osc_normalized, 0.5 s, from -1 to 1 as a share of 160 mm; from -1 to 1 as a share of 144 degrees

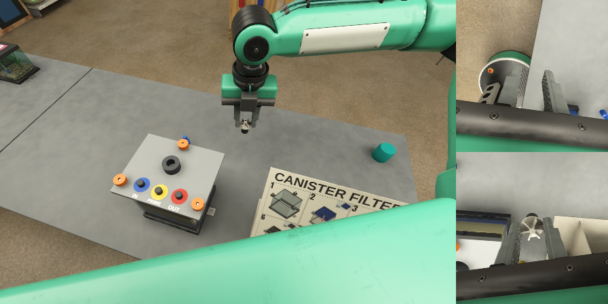R 466 -124 242, 0 -1 -100, -23 -97 1, 29. L 401 503 317, -1 1 -100, 88 -48 -1, 28. Base. Camera 124 -12 636, 55 -11 -83, -19 -98 0

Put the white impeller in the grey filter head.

[-0.198, 0.822, 0.134, -0.003, 0.000, -0.001, 0.53, 0.000, 0.002, -0.001, 0.000, 0.000, 0.000, 0.49, 0.000, 0.000, 0.000]
